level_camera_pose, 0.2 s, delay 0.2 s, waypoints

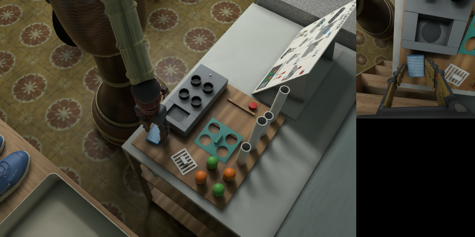R -113 1023 494, 1 100 0, 89 -1 -45, 57. Camera 1067, -3 88 47, 100 3 0
R472756373501600500589499455057

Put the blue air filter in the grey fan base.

R472756373501600500589500455047
